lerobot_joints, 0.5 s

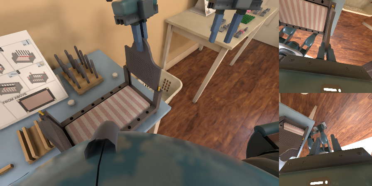R joints 116 60 -99 93 -65 112 -128, 409 -327 300, -24 6 -97, -25 -97 0, 35. L joints 114 -4 -103 61 -48 89 -87, 443 -97 284, -21 -13 -97, 51 -86 0, 8. Torso joints 322. Base. Head -12 52. Camera 103 -16 503, 60 -13 -79, -21 -98 0
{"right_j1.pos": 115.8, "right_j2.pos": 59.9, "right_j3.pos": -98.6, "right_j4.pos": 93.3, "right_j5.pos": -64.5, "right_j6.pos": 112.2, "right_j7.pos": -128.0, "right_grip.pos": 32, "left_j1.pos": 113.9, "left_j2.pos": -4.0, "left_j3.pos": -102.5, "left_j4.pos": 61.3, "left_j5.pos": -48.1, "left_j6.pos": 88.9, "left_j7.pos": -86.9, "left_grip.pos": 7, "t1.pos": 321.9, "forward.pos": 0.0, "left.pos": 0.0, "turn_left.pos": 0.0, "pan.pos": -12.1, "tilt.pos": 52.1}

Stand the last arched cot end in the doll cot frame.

{"right_j1.pos": 115.8, "right_j2.pos": 59.9, "right_j3.pos": -98.6, "right_j4.pos": 93.3, "right_j5.pos": -64.5, "right_j6.pos": 112.2, "right_j7.pos": -127.9, "right_grip.pos": 32, "left_j1.pos": 109.4, "left_j2.pos": -3.5, "left_j3.pos": -107.0, "left_j4.pos": 65.6, "left_j5.pos": -50.3, "left_j6.pos": 81.5, "left_j7.pos": -86.9, "left_grip.pos": 0, "t1.pos": 321.5, "forward.pos": -0.1, "left.pos": 0.0, "turn_left.pos": 0.0, "pan.pos": -12.1, "tilt.pos": 52.0}
